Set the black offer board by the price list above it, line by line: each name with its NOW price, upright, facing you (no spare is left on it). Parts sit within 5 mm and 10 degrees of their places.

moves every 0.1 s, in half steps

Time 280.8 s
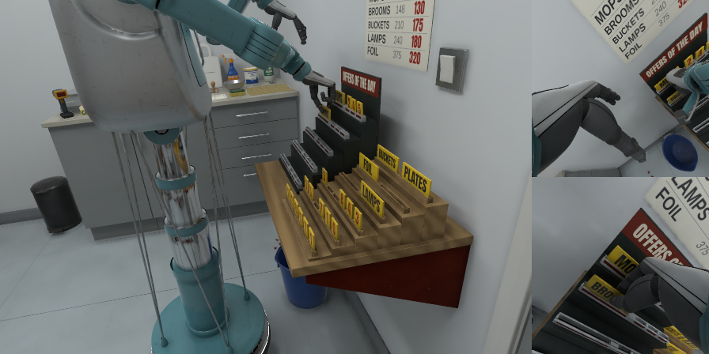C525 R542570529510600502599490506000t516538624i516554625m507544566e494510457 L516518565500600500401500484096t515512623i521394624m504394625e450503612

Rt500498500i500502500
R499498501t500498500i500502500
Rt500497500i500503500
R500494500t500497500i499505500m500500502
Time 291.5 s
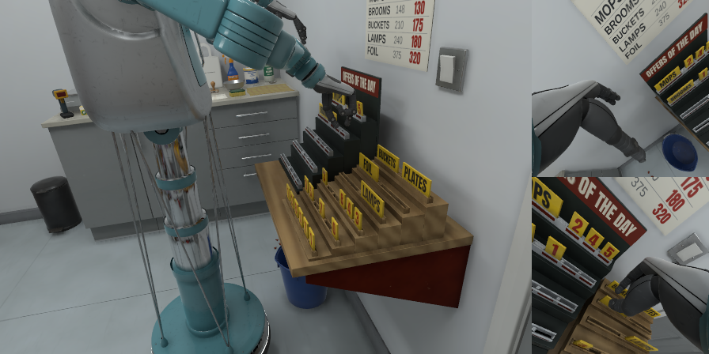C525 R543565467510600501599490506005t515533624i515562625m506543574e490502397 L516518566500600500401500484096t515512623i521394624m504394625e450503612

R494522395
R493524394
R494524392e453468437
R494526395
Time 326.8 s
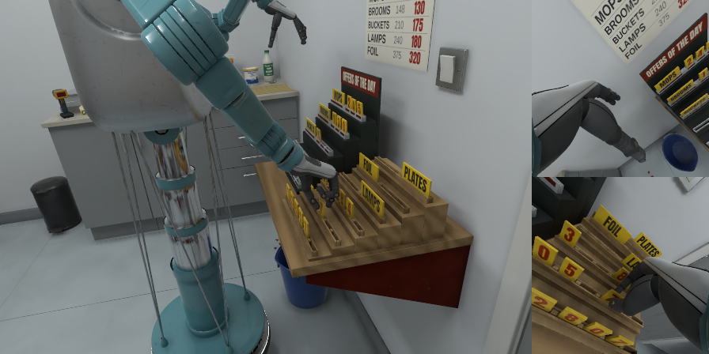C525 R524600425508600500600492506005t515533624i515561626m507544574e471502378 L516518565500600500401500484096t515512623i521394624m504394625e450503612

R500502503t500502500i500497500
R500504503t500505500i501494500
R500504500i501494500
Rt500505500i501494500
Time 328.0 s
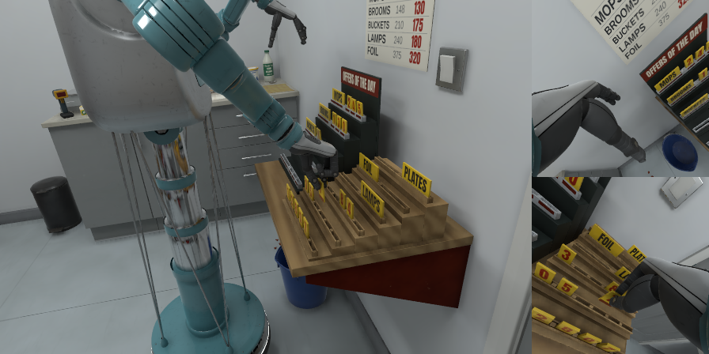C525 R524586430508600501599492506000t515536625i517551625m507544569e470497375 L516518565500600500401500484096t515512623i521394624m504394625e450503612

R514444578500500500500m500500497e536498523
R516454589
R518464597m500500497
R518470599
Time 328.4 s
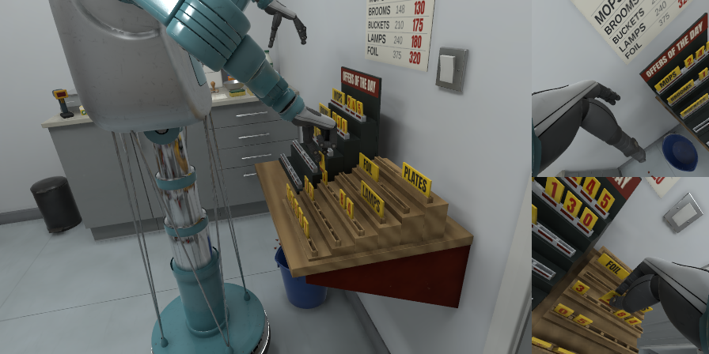C525 R528577449508600501599492506000t515536625i517551625m507544566e479499382 L516518566500600500401500484096t515512623i521394624m504394625e450502612

R517476602e554526568
R517480602e552524575
R519484604e548524582
R517486602e543522586
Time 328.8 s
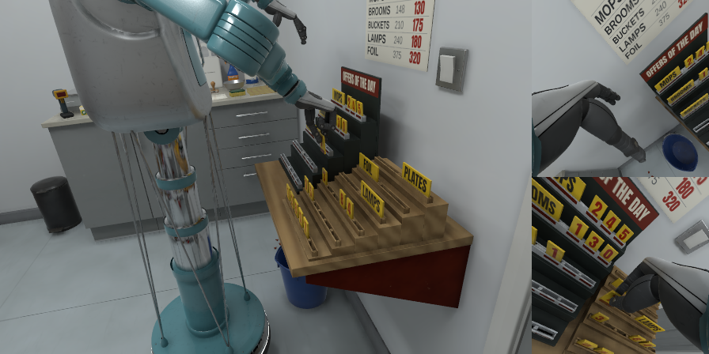C525 R532573471508600500599492506000t515536625i517551625m507544565e489504398 L516518566500600500401500484096t515512623i521394624m504394625e450502612

R519490601e538520589
R518494597e529518588
R515498585e521514580
R511502567e514510564
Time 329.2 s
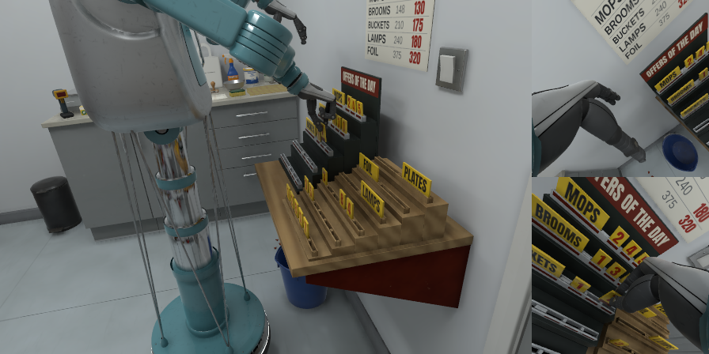C525 R535572490508600500600492506000t515536625i517551625m507544565e496508416 L516518566500600500401500484096t515512623i521394624m504394625e450502612

R506510538
R503516514
R500514503
R500506500
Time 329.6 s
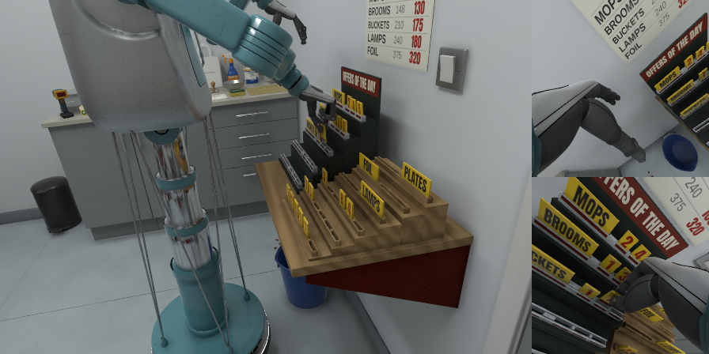C525 R535574494508600500599492506000t515536625i517551625m507544565e496509421 L516518565500600500401500484096t515512623i521394624m504394625e450503612

hold
hold
R503506500501504507500
R506510500503508514500
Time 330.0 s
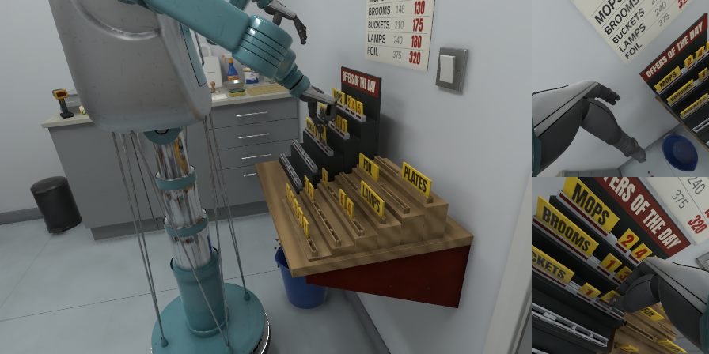C525 R536575494505600501600495504000t515536625i517551625m507544565e496510422 L516518565500600500401500484096t515512623i521394624m504394625e450503612

R506512500t502509497i500499499m500501500
R503514500
R500518500
R499522499
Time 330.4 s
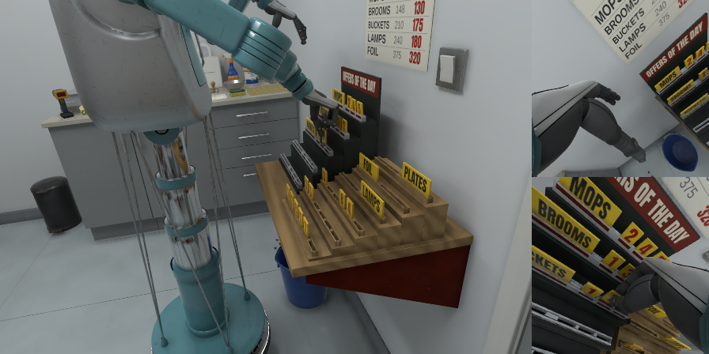C525 R536579494502600501600498502000t515537625i517551625m507545565e496511423 L516518566500600500401500484096t515512623i521394624m504394625e450503612

R500520500
R500512500
hold
hold
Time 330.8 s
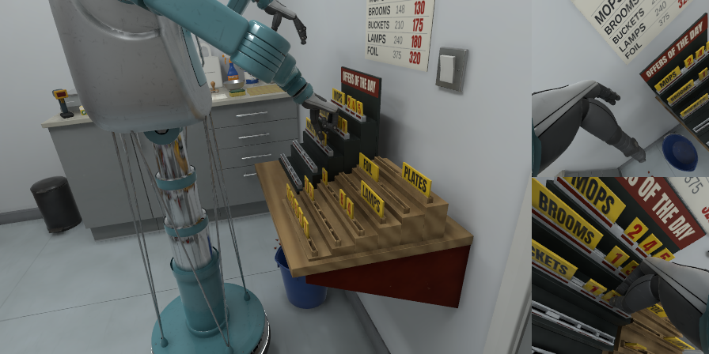C525 R536581494502600501600498502000t515537625i517551625m507545565e495512423 L516518566500600500401500484096t515512623i521394624m504394625e450503612

R500502500t501506498
Rt500502499i500499500
Rt500499500i500501500
Rt500499500i500502501
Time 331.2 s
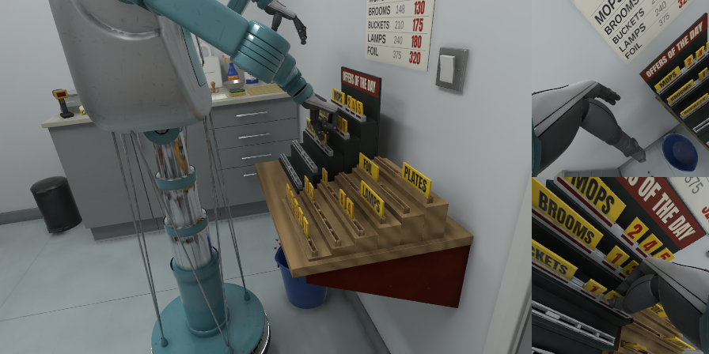C525 R536581494502600501600498502000t515535625i517551625m507545565e495512423 L516518566500600500401500484096t515512623i521394624m504394625e450503612

Rt500499500i499503501
R500500500t500498500
R500494500t500495500i499506501m500500501
R500488500t500494500i499509500m500499505
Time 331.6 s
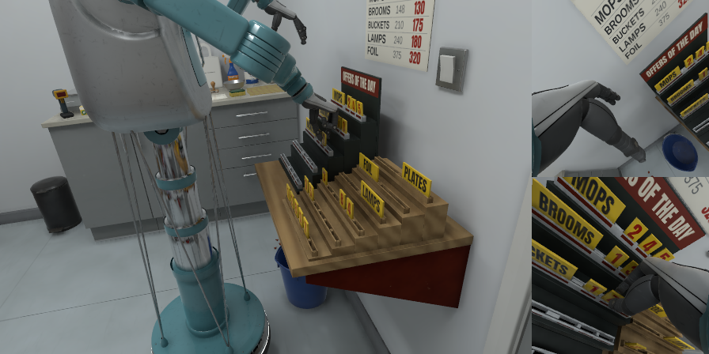C525 R536580494502600501600498502003t515531625i516555626m507545566e495512423 L516518566500600500401500484096t515512623i521394624m504394625e450503612

R500478500t500498500i499509500m500499507
R500470500t500501500i499505499
R497464494t501503500i500502499e510480488
R495466483m500500502
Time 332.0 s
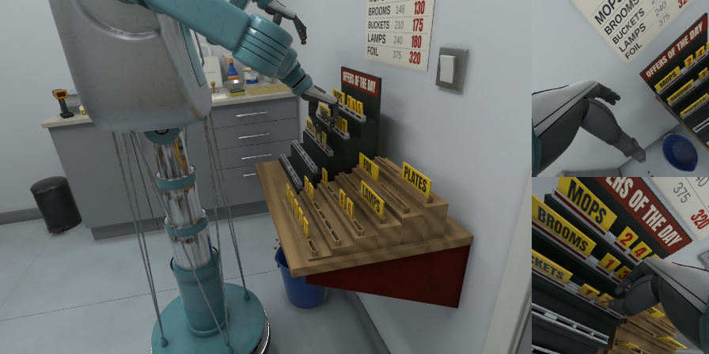C525 R536574493502600501600498502006t515531625i515561626m507544572e497509422 L516518566500600500401500484096t515512623i521394624m504394625e450503612

R485482459
R477502433499500499500t500501500
R469518416
R468526409500498497500e467494419
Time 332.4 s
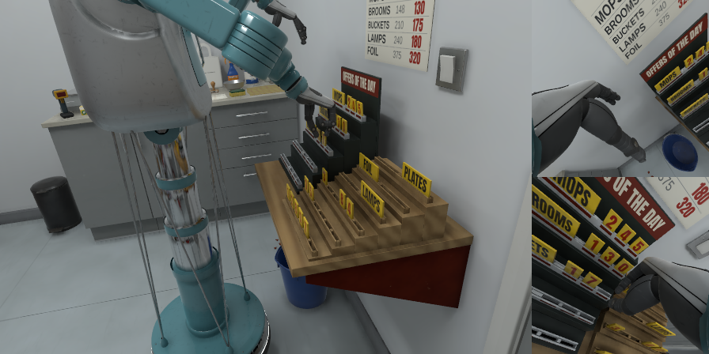C525 R531575478503600501600497503005t515533625i516561625m507544574e493508409 L516518565500600500401500484096t515512623i521394624m504394625e450503612

R467532407499498496500e462492420
R467534410499498496500e456492425
R465540411499498496500e453494431
R468546414e453494440
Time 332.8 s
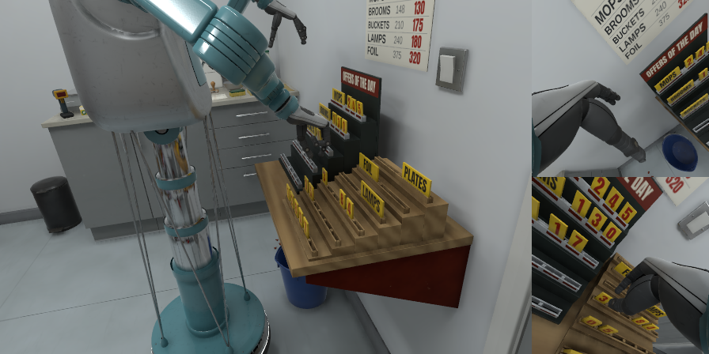C525 R524582459507600500600493504005t515533625i516561625m507544574e485506393 L516518566500600500401500484096t515512623i521394624m504394625e450502612

R472552424500500497500e459498454
R479554437499500496500
R487558460
R495556483
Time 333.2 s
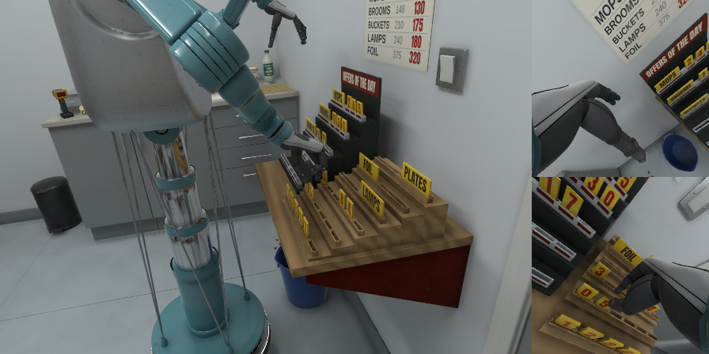C525 R520594448509600500600491504005t515533625i516561625m507544574e477507387 L516518565500600500401500484096t515512623i521394624m504394625e450502612

R497544497
R500528500
R501514501
R500506500
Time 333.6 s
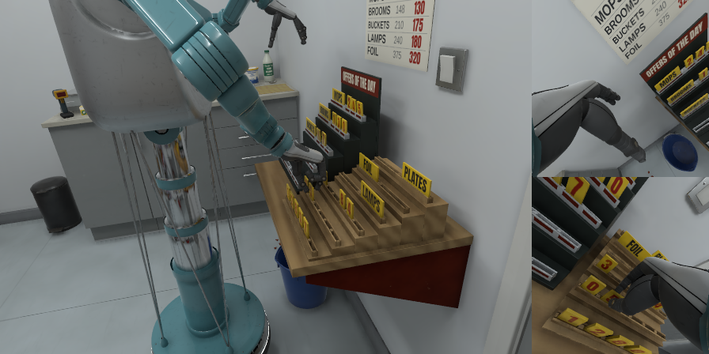C525 R520600448509600500600491504005t515533625i516561625m507544574e476511389 L516518566500600500401500484096t515512623i521394624m504394625e450502612

hold
hold
R500502500t500504500i500498500
R500504500t500506500i501495500
Rt500506500
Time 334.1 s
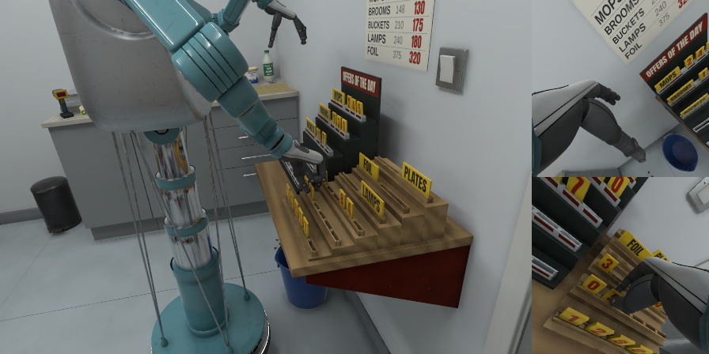C525 R520600448509600500600491504000t515537625i516558626m507544574e476511389 L516518565500600500401500484096t515512623i521394624m504394625e450502612

Rt499506500i500495500
Rt500505500i500495500
R500498500t500502499i500497500
R500488500t501505498i501496498
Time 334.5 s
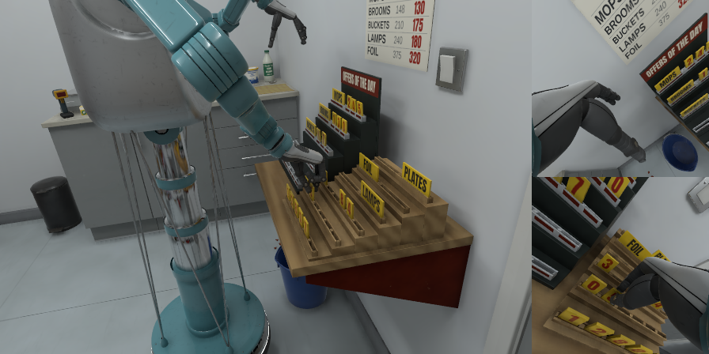C525 R520600448509600500600491504000t515539625i516556626m507544574e476511389 L516518566500600500401500484096t515512623i521394624m504394625e450502612

R500476500t501507497i501494497m500500497
R501456501t500509498i501494498e507474485
R503440503t500507498m500500497e509466480
R508424512i501493498m500500497e510464482
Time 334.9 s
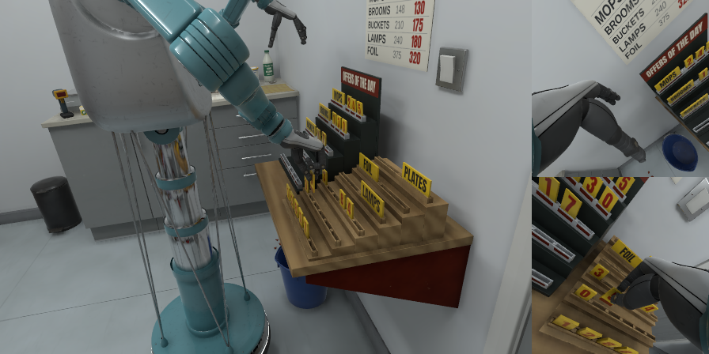C525 R520589448509600500600491504000t515541625i516556626m507544570e477507386 L516518565500600500401500484096t515512623i521394624m504394625e450502612

R514414526m500500497e516468490
R522418546e529478511
R530432563m500500497
R538450577
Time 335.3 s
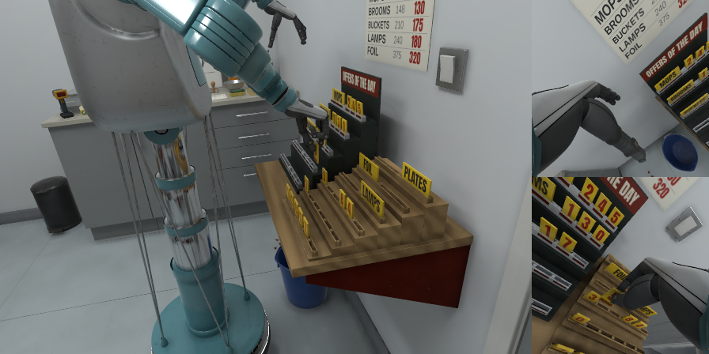C525 R525573459509600500600491504000t515541625i516556626m507544567e483502388 L516518566500600500401500484096t515512623i521394624m504394625e450502612

R543466586
R543484589
R542496587e542512579
R536506576
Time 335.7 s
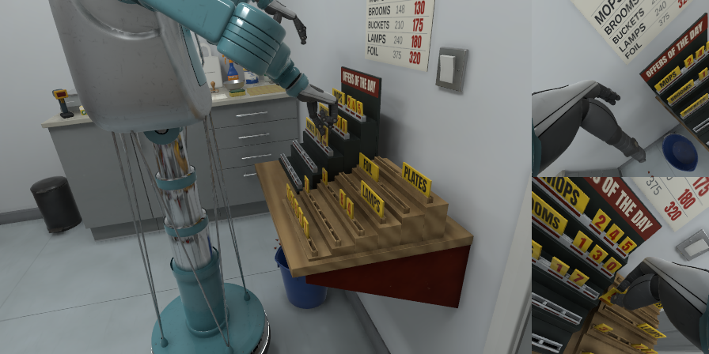C525 R534571477508600500600492504000t515541625i516556626m507544566e492505404 L516518566500600500401500484096t515512623i521394624m504394625e450502612

R528514559
R516518531
R505518511
R500512500
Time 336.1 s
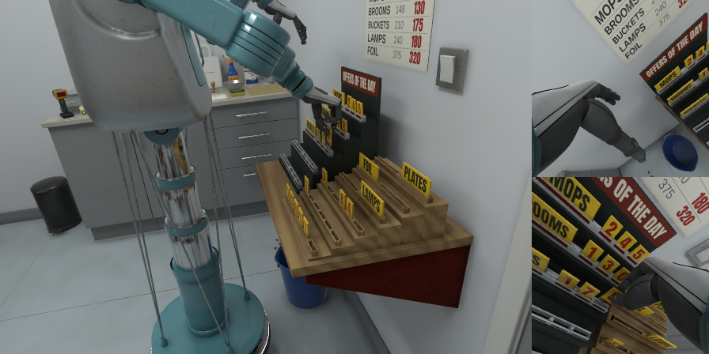C525 R537574483509600500600491504000t515541625i516556626m507544566e495508412 L516518565500600500401500484096t515512623i521394624m504394625e450502612

R500506500
hold
hold
hold
R494506500503498497500
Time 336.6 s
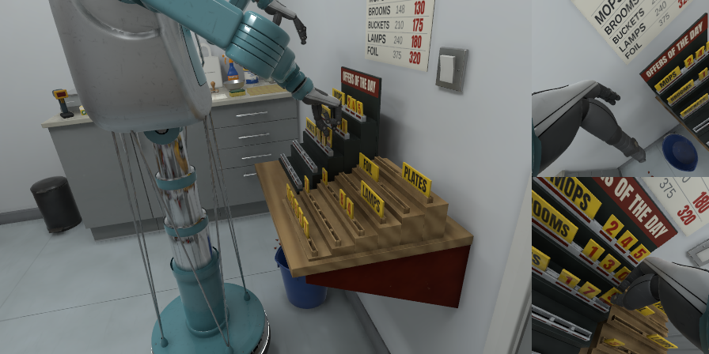C525 R537575483509600500600491504000t515541625i516556626m507544566e495508413 L516518566500600500401500484096t515512623i521394624m504394625e450502612

R492510500504496496500
R494512500502496496500
R500514500
R501520499
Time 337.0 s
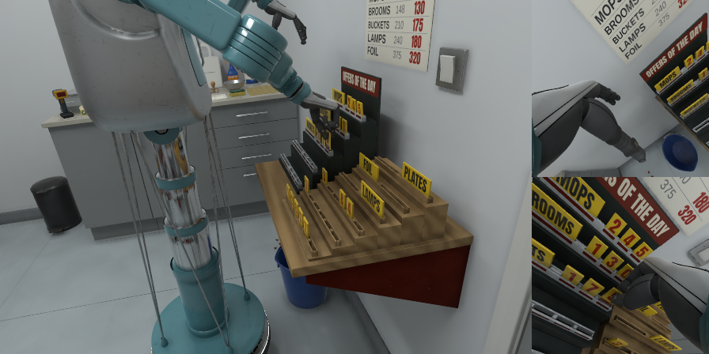C525 R536577483511599501599489506000t515541625i516556626m507544566e493510412 L516518565500600500401500484096t515512623i521394624m504394625e450502612

R500524500
R500518500
R500510500
hold
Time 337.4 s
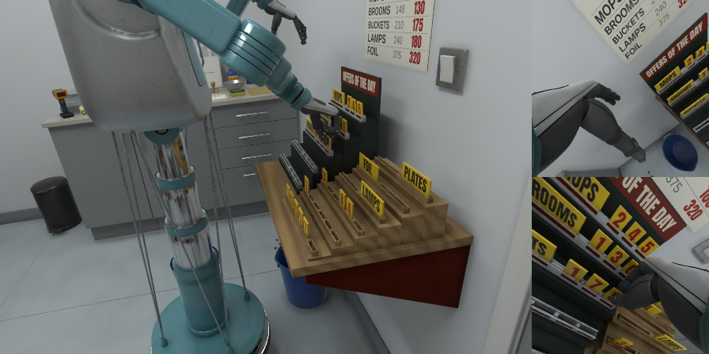C525 R537581483511599501599489506000t515541625i516556626m507544566e492511413 L516518566500600500401500484096t515512623i521394624m504394625e450502612

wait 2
R500502500t501503499i501497499
Rt499500500i500499500
Rt500499500i500501500
Rt500498500i500502500
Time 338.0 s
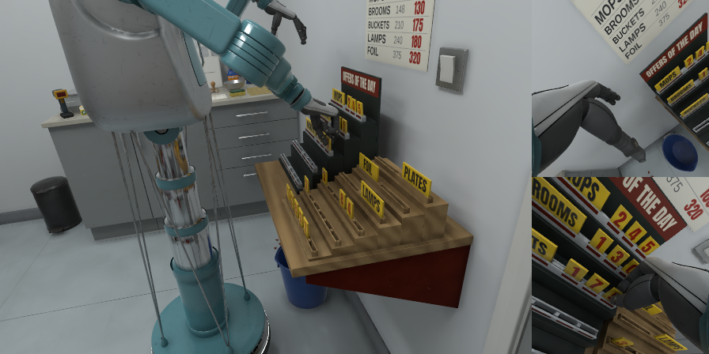C525 R536581483511599501599489506000t515539625i516557626m507544566e492511413 L516518566500600500401500484096t515512623i521394624m504394625e450502612

Rt500498500
Rt500497500i499503500
R500494500t500494500i499505500m500500502
R500488500i499503500m500498504e506490497
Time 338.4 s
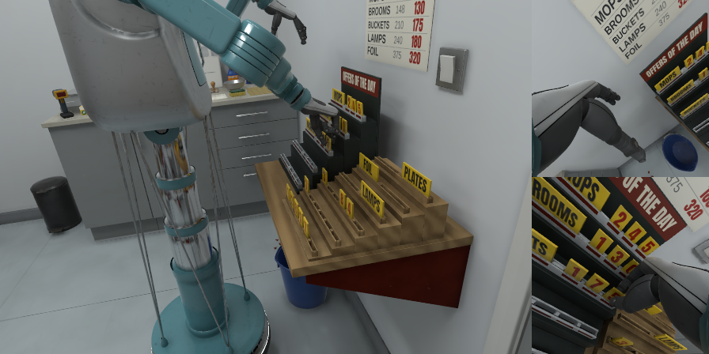C525 R536580483511599502599489506002t515535625i515561626m507544567e492511413 L516518566500600500401500484096t515512623i521394624m504394625e450502612

R500476500m500498504e509484495
R501468499m500499504
R502466490
R506470478
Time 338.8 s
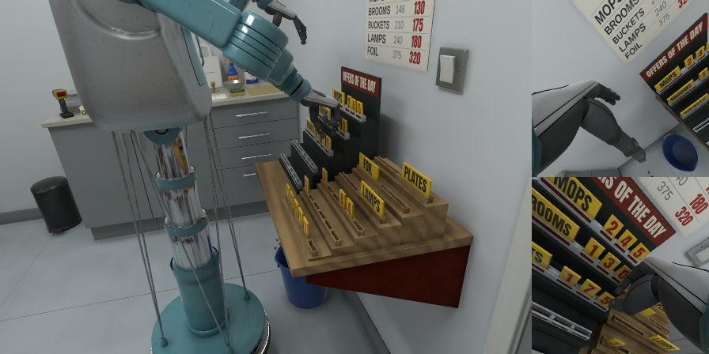C525 R537574482511599502599489506004t515533625i515561626m507542572e494508411 L516518566500600500401500484096t515512623i521394624m504394625e450502612

R512484449m499501502
R517498423
R521506406500500503500e478472430
R522508399m500501501e476466432
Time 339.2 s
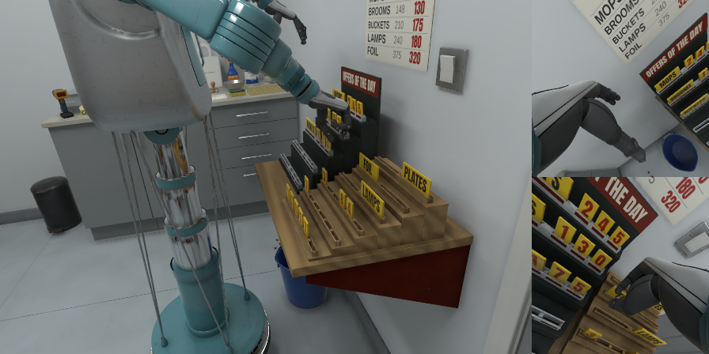C525 R540574465510599501599490506004t515533625i515561626m506543573e490504399 L516518565500600500401500484096t515512623i521394624m504394625e450502612

R525508396e470468434
R525510396e467470440
R524512394499502501500
R522514396
